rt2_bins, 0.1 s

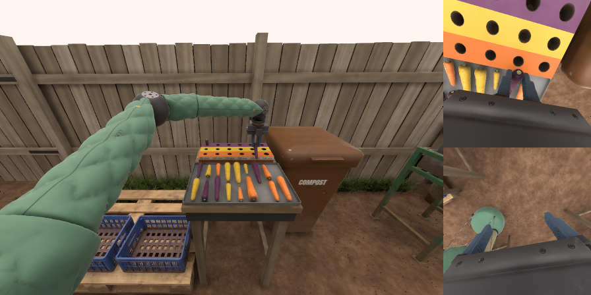R 426 -606 294, 0 0 -100, 0 -100 0, 110. L 933 -14 122, 3 0 -100, 20 -98 0, 22. Base. Head 12 27. Camera 149 14 499, 87 19 -46, 21 -98 -1

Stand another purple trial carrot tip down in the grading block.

0 128 128 128 128 128 128 0 134 145 132 130 114 128 215 128 128 128 128 128
